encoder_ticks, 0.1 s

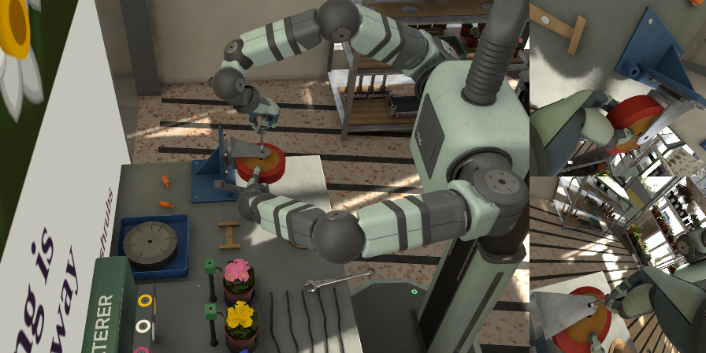R joints 127 -12 -10 69 -62 -92 -145, 473 -165 186, 1 -1 -100, -89 -46 -1, 2, tips 13 29 104, 13 50 105, 6 38 53, -8 36 47. L joints 91 18 59 83 8 -31 74, 486 -107 84, -16 -99 4, 2 4 100, 29, tips 12 -19 104, 20 -60 105, 5 -61 105, -8 -36 47. Torso joints 762. Base. Camera 524 860 1082, -4 -69 -72, -100 4 2
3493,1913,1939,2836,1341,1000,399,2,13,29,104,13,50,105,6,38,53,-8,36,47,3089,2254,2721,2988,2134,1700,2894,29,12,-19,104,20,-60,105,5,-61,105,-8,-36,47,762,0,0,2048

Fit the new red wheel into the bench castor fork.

3494,1912,1938,2837,1341,1001,400,0,14,41,100,15,37,100,6,38,53,-8,36,47,3085,2240,2727,2985,2133,1711,2901,14,16,-54,89,17,-41,99,4,-44,99,-8,-35,48,762,0,0,2048
